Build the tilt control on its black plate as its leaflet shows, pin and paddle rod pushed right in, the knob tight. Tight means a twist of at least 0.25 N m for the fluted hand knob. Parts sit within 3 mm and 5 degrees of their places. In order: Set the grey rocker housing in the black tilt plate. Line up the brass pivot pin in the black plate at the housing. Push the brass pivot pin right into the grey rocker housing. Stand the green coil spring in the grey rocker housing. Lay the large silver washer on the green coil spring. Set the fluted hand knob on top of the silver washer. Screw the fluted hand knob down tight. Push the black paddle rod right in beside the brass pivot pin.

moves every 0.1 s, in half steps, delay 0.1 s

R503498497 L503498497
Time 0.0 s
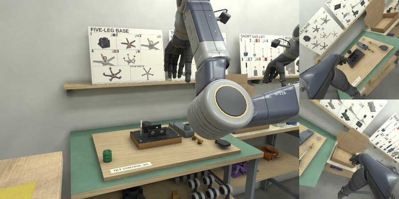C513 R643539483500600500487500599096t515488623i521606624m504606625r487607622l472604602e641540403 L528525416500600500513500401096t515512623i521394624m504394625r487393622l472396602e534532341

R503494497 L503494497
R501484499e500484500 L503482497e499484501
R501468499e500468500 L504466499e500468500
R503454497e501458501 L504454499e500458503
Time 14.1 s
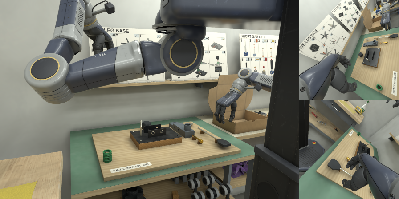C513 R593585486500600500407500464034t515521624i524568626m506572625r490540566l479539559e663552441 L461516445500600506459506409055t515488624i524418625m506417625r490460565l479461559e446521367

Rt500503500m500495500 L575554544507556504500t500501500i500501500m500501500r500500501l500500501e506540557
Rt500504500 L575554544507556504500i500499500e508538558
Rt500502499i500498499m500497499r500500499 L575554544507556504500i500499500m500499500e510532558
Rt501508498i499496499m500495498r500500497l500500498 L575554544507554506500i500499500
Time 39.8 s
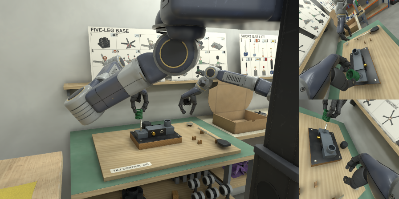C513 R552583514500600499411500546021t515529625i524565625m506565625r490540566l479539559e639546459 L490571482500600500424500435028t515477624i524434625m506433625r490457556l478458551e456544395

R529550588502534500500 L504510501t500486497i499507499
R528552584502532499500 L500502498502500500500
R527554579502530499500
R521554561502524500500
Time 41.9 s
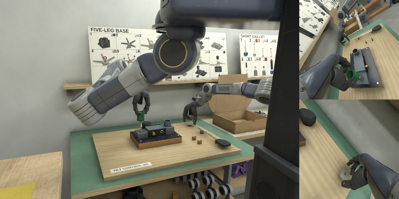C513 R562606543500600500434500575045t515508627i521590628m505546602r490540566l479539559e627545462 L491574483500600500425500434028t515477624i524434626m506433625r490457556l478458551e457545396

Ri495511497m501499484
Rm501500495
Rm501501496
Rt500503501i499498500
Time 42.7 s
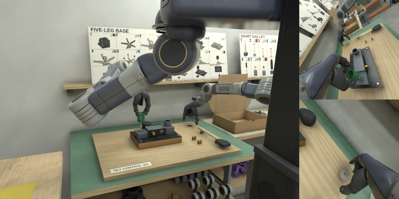C513 R562605543500600500434500575050t515503623i515593627m506544574r490540566l479539559e627545462 L492576484500600500425500434028t515477624i524434626m506433625r490457556l478458551e457546396

Rt501511485i500493490 L500542498
Rt500505491i500490484 L502542499
Rt500503494i501491485 L502534499e505510497
Rt500504497i500500503m500500499 L503524497
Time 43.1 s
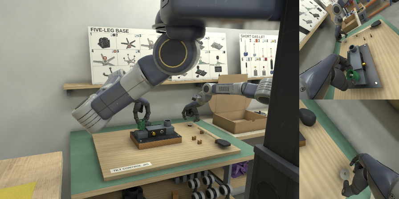C513 R562606543500600500434500575033t516514610i515581614m506544574r490540566l479539559e627545462 L492586484500600500425500434028t515477624i524434626m506433625r490457556l478458551e460550394

Rt500502497i500500499m500499500 L500516498
Rt500501501i500498498 L501516496t502487497i499506498m500505498
R500500498t500497501i500500496 L502510499t501494499i500503499m500502499
Rt500500499i500501498 L502510499t499500500i500499500m500499500
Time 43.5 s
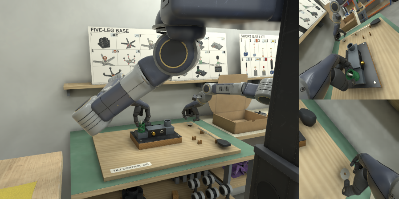C513 R562605542500600500434500575030t516516608i515579611m506543574r490540566l479539559e627545462 L492589483500600500425500434028t515477624i524435626m506433625r490457556l478458551e460552394

Rt500504498i500500502m500501499r500500499 Lt500501500i500497501m500497501
Rt501507498i501495501m500500497r500500497l500500497 Lt500502500i500496500m500496500
Rt500499500i500501500m500500499r500500499l500500499 Lt500503500i500496500m500496500
Ri500500495m500500501r500500501l500500501 Lt500508500i500489500m500492500r500502502l500501501
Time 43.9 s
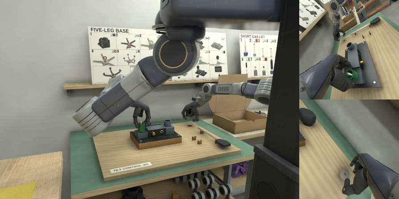C513 R562606543500600500434500575026t516520607i516578613m506543573r490540564l479539558e627545462 L492591484500600500425500434034t514480624i524432626m506430625r490457556l478458551e461552393

Rl500500502 Li500490500r500501504l501503503
Lt501503500i500493500r500503505l500501503
Lt501499500r500501506l501501506
R502502499 L500494500
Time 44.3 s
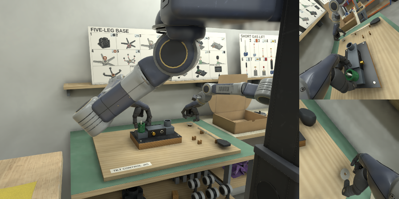C513 R562606543500600500434500575030t516516607i516579608m506543574r490540566l479539559e627545462 L492590483500600500425500434049t515486624i524422626m506423625r490460561l478460554e461552393

R501512496 L500476498r500499503
R499524496498500500500 L499456496r500500502l500500502
R501528496 L484438490500494500500r500500502
R500524498t501503499i501495500 L462434480500486500500t500504500i500496499m500495500l500501501e477472484
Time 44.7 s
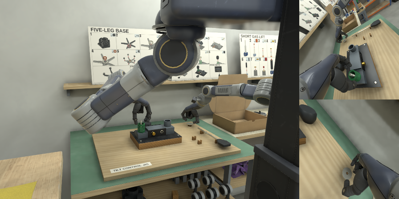C513 R562610542500600499434501575031t516516607i516579608m506543574r490540566l479539559e625546462 L491584483500600500425500434048t515485625i524422626m506423625r490460565l479460559e460550394

R500514498t501504499 L435462465500478500500t500507500i500493499m500493500e484484459
L413490455500472500500t500506500e494502443
Rt500505500i500495500 L405500453500468500500e501508440
Rt500504500i500495500 L407502453500468500500e501504447
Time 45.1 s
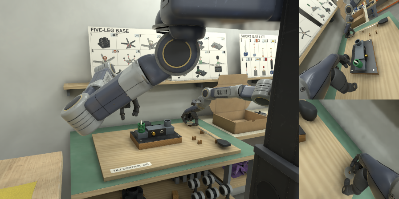C513 R561612543500600499434501575025t516519606i517574608m506543574r490540566l479539559e623546461 L475577476500600500438500421060t515490625i524415625m506416625r490460566l479461560e456548385

Ri500495500 L412502457498470500500
Rt500499500i500498499 L425502462498474500500
Rt500502499i501496498m500500498r500501498l500500499 L447500472500482502500
R503496497t500506498i501494497m500500497r500500497l501500497 L467498483500490502500
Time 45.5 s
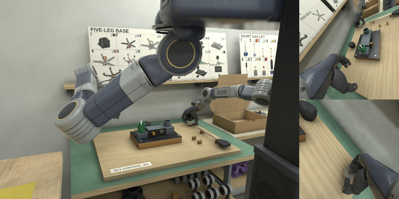C513 R561612543500600499434501575023t516520607i517571608m506543574r490540566l479539559e623547461 L456578467501600500457500410060t515491625i524415625m506416625r490460566l479461560e457549374

R503486497m500500497 L486498492
R503472497t501508498i501493498m500500497r500500497
R497456495m500500497r500500497l501500498
R492442490m500500497l500500498
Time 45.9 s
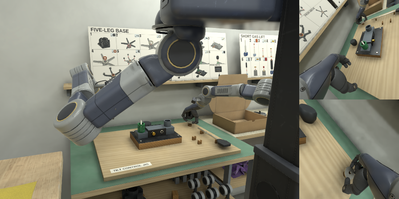C513 R561608542500600499434501576020t517521606i517570607m506544570r490540562l479539556e625546461 L453578466500600500459500409060t515491625i524415625m506416625r490460566l479461560e458549372

R486422484m500500497r500500497l500500498
R479406478m500500497l500500498e517472515
R469406469500498500500e510468517
R457418458500494500500m500500497r500501498l500501498
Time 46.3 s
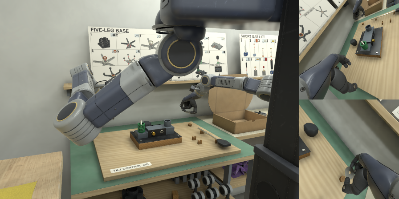C513 R557591539500600500434500575020t517522607i517570607m506544567r490540559l479539554e629543463 L453578466500600500459500409060t515491625i524415625m506416625r490460566l479461560e457549372

R442440446500492500500
R430462436500490500500
R424482433498488500500m500501498r499501499l500501499
R421494430498488500500e462494503
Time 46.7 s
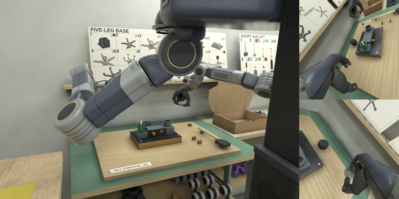C513 R543579527500600500429500571020t517522607i517570607m506544564r490541557l479540552e627539465 L453578466500600500459500409060t515491625i524415625m506416625r490460566l479461560e457549372

R421500430500488500500
R423500431500486502500r500501499l500501499
R423502429500486502500
R423500429500488500500
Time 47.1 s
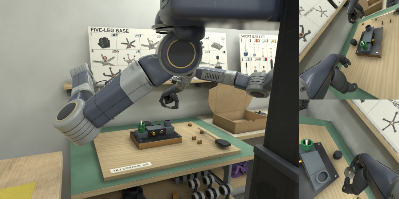C513 R525579512500600499423501564021t517522607i517570607m506545563r490542556l478542551e618539465 L453578466500600500459500409060t515491625i524415625m506416625r490460566l479461560e457549372

R423500429500488500500e445490496
R423500431500488502500
R423500431500488502500
R425500431500488500500
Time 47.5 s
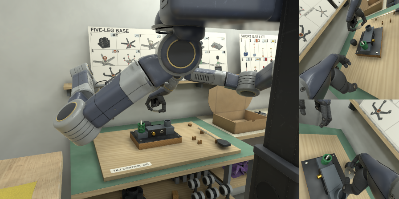C513 R507580496500600499417501556021t517522607i517570607m506545563r490542556l478542551e606538464 L453578466500600500459500409060t515491625i524415625m506416625r490460566l479461560e457549372

R432500437502488500500
R441504448501486502500
R465516466500482502500
R487522484500482500500
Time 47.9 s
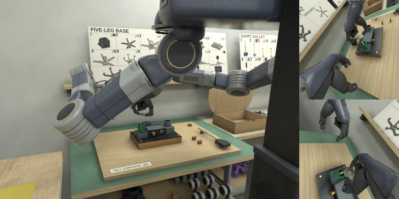C513 R492581484500600500412500547021t517522607i517570607m506545563r490542556l478542551e594537460 L453578466500600500459500409060t515491625i524415625m506416625r490460566l479461560e457549372

R498514493500490502500
R500504498500496502500
hold
hold
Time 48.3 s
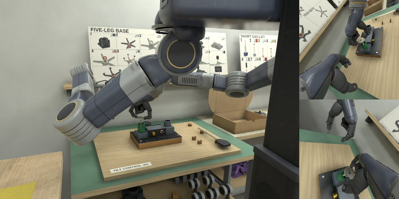C513 R491584483500600499409500540021t517522607i517570607m506545563r490542556l478542551e592538459 L453578466500600500459500409060t515491625i524415625m506416625r490460566l479461560e457549372

R502504499e500494502
R504510499
R504512499
R502512499
